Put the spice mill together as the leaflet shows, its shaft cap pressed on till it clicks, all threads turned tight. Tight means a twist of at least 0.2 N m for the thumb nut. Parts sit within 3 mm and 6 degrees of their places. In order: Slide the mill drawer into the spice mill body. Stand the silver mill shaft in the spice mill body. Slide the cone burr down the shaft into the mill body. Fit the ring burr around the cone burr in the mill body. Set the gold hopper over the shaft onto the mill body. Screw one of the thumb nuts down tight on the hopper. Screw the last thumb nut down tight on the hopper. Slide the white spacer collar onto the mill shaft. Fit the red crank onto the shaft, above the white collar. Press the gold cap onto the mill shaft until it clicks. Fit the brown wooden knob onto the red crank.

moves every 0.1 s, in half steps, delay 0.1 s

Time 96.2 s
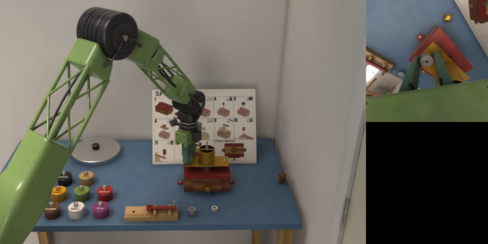C527 R503730610500600500546500589032e449588545

R500500500500418500500
R500500500500418500500
R500500500500418500500
R500500500500418500500
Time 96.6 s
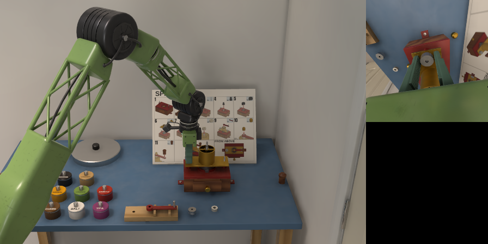C527 R503730610500600500487500599032e449588545

R500500500500418500500
R500500500500418500500
R500500500500418500500
R500500500500418500500
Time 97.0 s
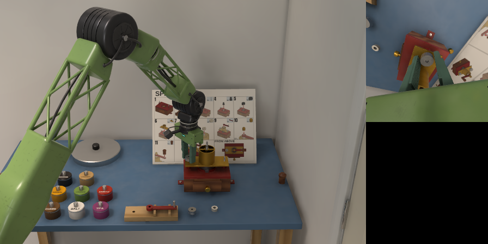C527 R503730610500600500428500569032e449588545

R500500500500418500500
R500500500500418500500
R500500500500418500500
R500500500500418500500
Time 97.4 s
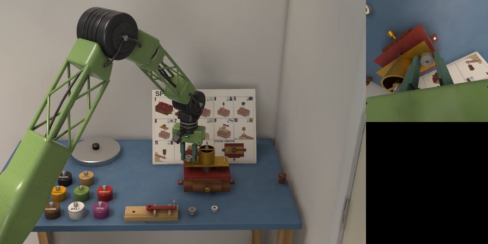C527 R503730610500600500403500523032e449588545

R500500500500418500500
R500500500500418500500
R500500500500418500500
R500500500500418500500
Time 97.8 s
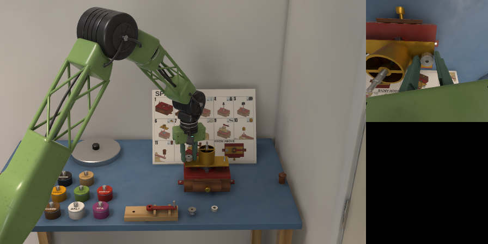C527 R503730610500600500407500463032e449588545

R500500500500418500500
R500500500500418500500
R500500500500418500500
R500500500500418500500
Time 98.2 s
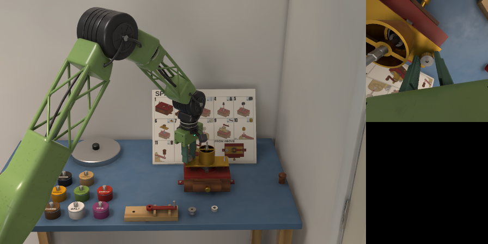C527 R503730610500600500444500417032e449588546

R500500500502418500500
R500500500502420500500
R500500500500420500500
R500500500500418500500
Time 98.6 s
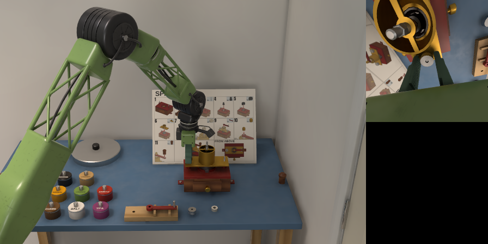C527 R503730610500600500501500400032e449588545

R500500500500418500500
R500500500500424500500
R500502500500450500500
R500500500
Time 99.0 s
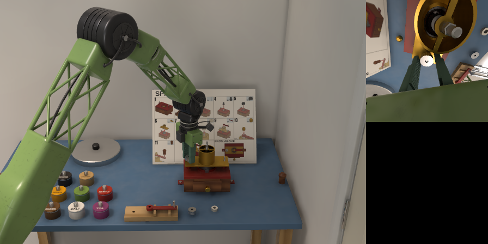C527 R503730610500600500556500417032e449588545

hold
hold
R500500500500500500468
hold
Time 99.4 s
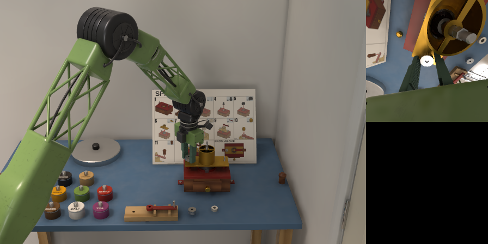C527 R503730610499600500563500422032e449588545

hold
hold
hold
R500500500
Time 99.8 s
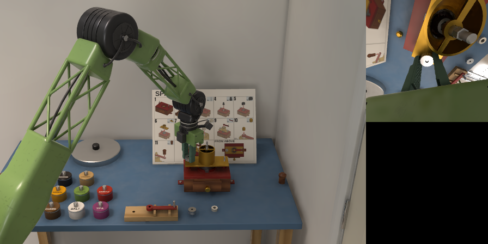C527 R503730610499600500563500423026e449588545

R500500500500506500500
R500500500500534500500
R500500500500564500500
R500500500500580500500
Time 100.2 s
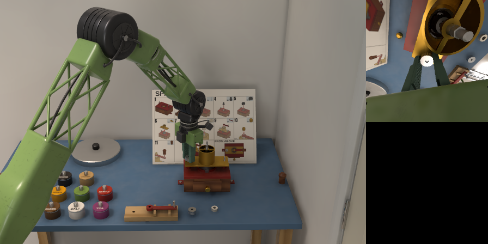C527 R503730610500600500549500413026e449588545

R500500500500582500500
R500500500500582500500
R500500500500582500500
R500500500500582500500
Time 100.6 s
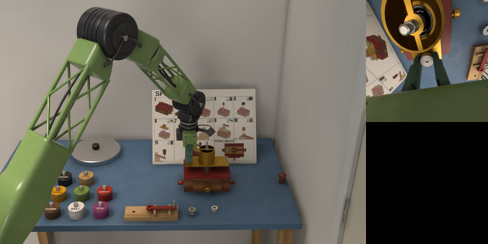C527 R503730610500600500491500400026e449588545

R500500500500582500500
R500500500500582500500
R500500500500582500500
R500500500500582500500
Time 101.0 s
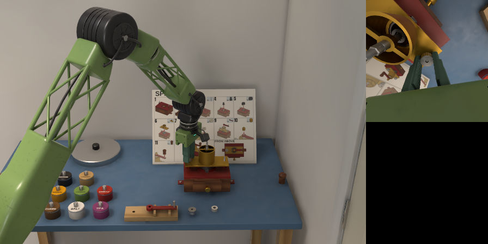C527 R503730610500600500442500418026e449588545

R500500500500582500500
R500500500500582500500
R500500500500582500500
R500502500500582500500
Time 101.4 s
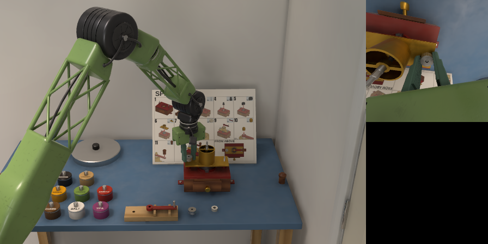C527 R503730610500600500404500473026e449588545

R500502500500582500500
R500502500500582500500
R500502500500582500500
R500502500500584500500
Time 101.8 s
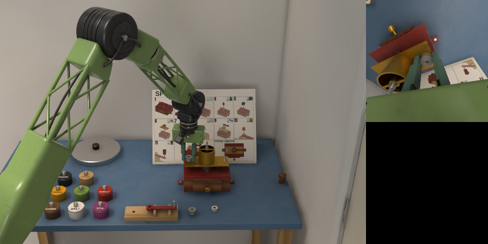C527 R503730610500600500403500525026e449588545

R500502500500584500500
R500502500500582500500
R500502500500582500500
R500502500500582500500
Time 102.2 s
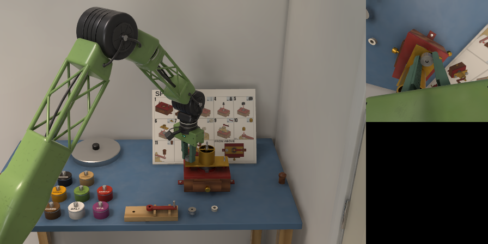C527 R503730610500600500435500576026e449588546

R500502500500582500500
R500502500500582500500
R500502500500582500500
R500502500500582500500
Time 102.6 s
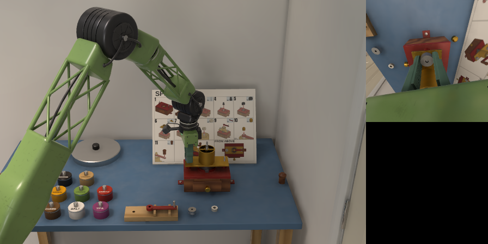C527 R503730610500600500490500599026e449588546

R500502500500582500500
R500502500500582500500
R500502500500582500500
R500502500500582500500
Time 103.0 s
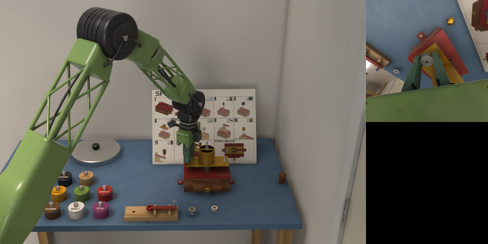C527 R503730610500600500548500588026e449588546

R500502500500582500500
R500502500500582500500
R500502500500582500500
R500502500500582500500
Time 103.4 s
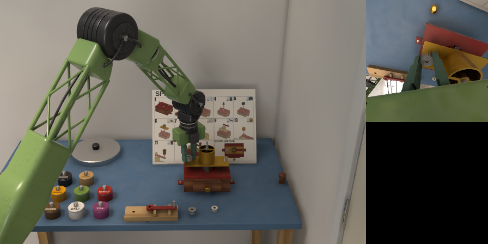C527 R503730610500600500589500545026e449588546

R500502500500582500500
R500502500500582500500
R500502500500582500500
R500502500500578500500
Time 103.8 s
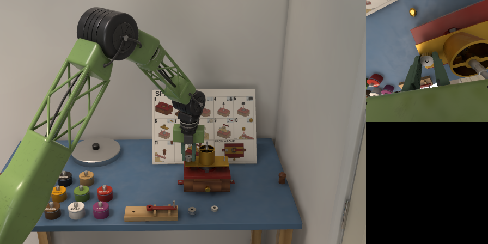C527 R503730610500600500598500478026e449588546

R500502500500550500500
hold
hold
hold
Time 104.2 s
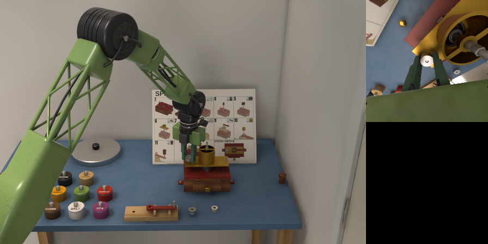C527 R503730610500600500587500451026e449588546

R500502500500500500510
R500502500500500500507
hold
hold
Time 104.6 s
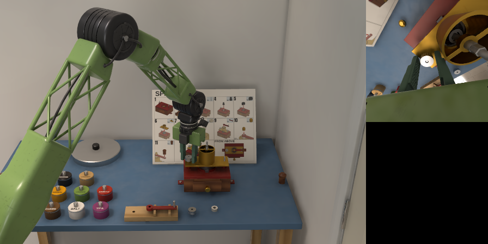C527 R503731610500600500587500450035e449588546

R500500500500480500500
R500500500500448500500
R500500500500426500500
R500500500500420500500
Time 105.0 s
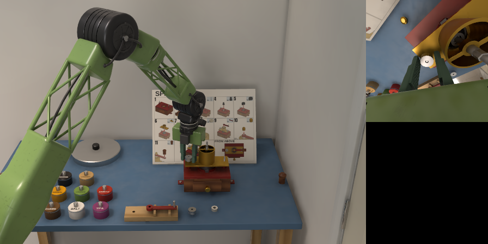C527 R503731610500600500594500466033e449588546

R500500500500418500500
R500500500500418500500
R500500500500418500500
R500500500500418500500
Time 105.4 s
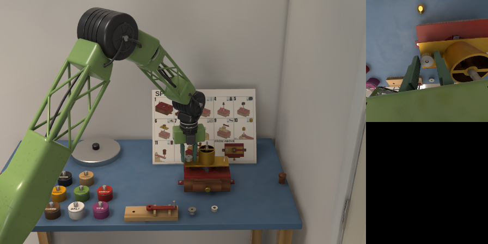C527 R503731610500600500597500525033e449588546

R500500500500418500500
R500500500500418500500
R500500500500418500500
R500500500500418500500
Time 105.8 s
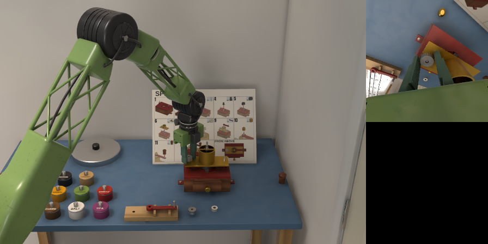C527 R503730610500600500565500576033e449588546

R500500500500418500500
R500500500500418500500
R500500500500418500500
R500500500500418500500
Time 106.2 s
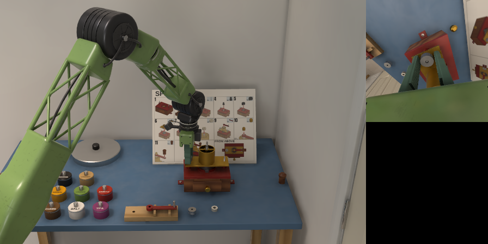C527 R503730610500600500511500599033e449588546

R500500500500418500500
R500500500500418500500
R500500500500418500500
R500500500500418500500
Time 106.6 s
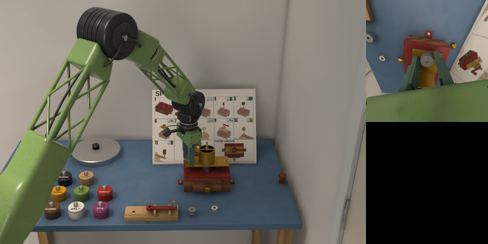C527 R503730610500600500452500588033e449588546

R500500500500418500500
R500500500500418500500
R500500500500418500500
R500500500498418500500
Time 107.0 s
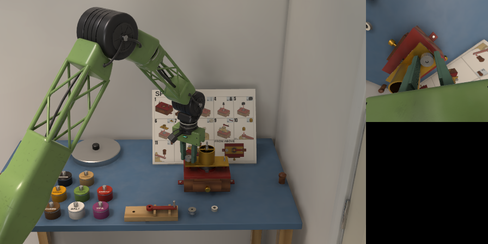C527 R503730610500600500411500545033e449588546

R500500500498418500500
R500500500500418500500
R500500500500418500500
R500500500500418500500
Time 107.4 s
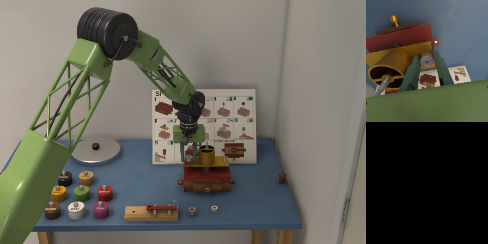C527 R503730610500600500401500486033e449588546

R500500500500418500500
R500500500500418500500
R500500500500418500500
R500500500500418500500
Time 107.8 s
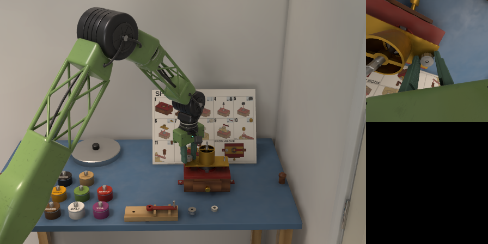C527 R503730610500600500427500432033e449588546

R500500500500418500500
R500500500500418500500
R500500500500418500500
R500500500500418500500
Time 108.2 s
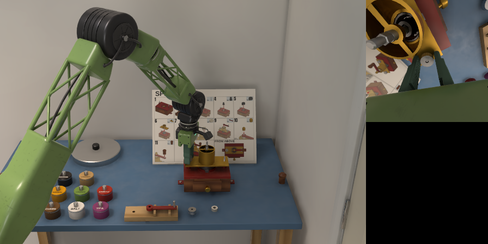C527 R503731610500600500478500402033e449588546

R500500500500418500500
R500500500500418500500
R500500500500418500500
R500500500500436500500
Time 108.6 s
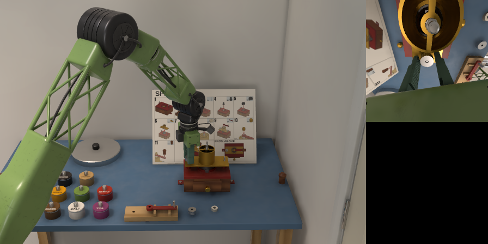C527 R503730610500600500538500407033e449588546

R500500500500468500500
hold
hold
R500500500500500500467
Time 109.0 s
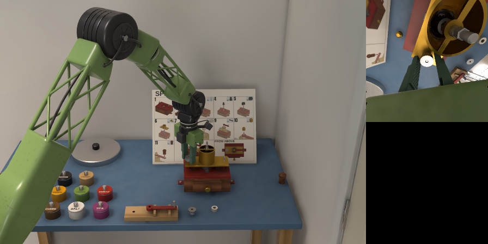C527 R503730610500600500563500422033e449588546

hold
hold
hold
hold
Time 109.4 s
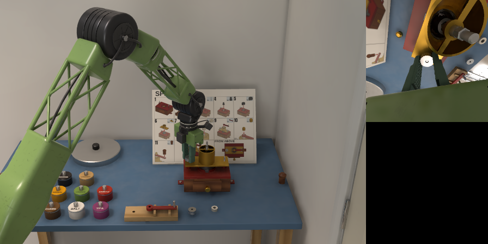C527 R503730610500600500563500423025e449588546

R500500500
R500500500500506500500
R500500500500534500500
R500500500500564500500
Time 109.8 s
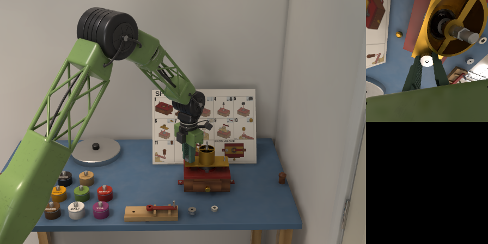C527 R503730610500600500562500422024e449588546

R500500500500580500500
R500500500500582500500
R500500500500580500500
R500500500500564500500
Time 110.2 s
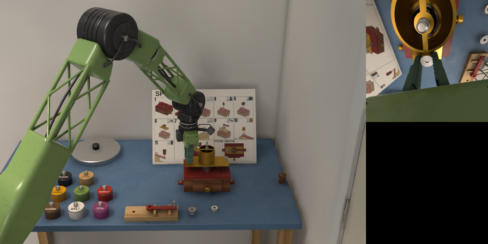C527 R503730610500600500507500400024e449588546

R500500500500542500500
R500500500500530500500
R500500500500528500500
R500500500500528500500
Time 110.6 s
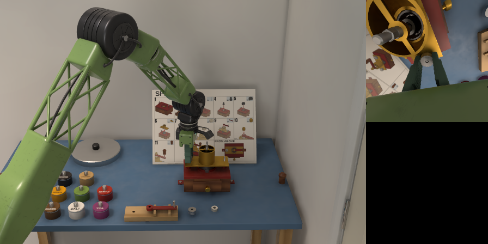C527 R503730610500600500478500402024e449588546

R500500500500528500500
R500500500500528500500
R500500500500532500500
R500500500500552500500
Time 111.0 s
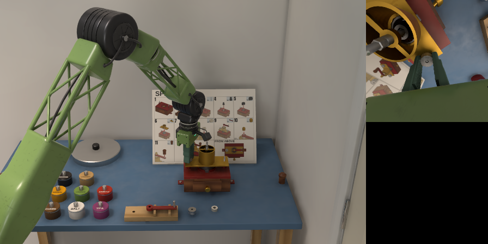C527 R503730610500600500458500409024e449588546

R500500500500570500500
R500500500500580500500
R500500500500582500500
R500500500500580500500
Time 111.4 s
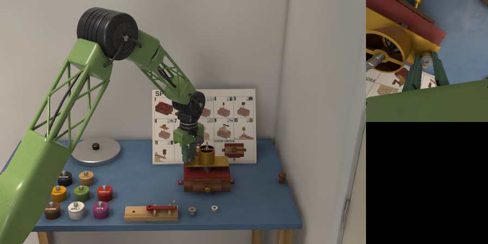C527 R503730610500600500422500438024e449588546

R500500500500562500500
R500500500500542500500
R500500500500530500500
R500500500500526500500
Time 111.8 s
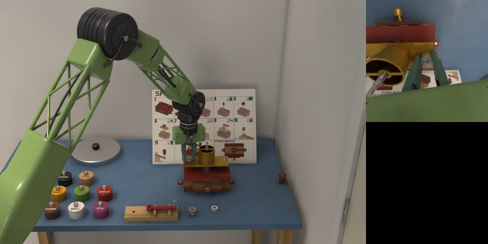C527 R503731610500600500402500482024e449588546

R500500500500526500500
R500500500500528500500
R500500500500528500500
R500500500500534500500
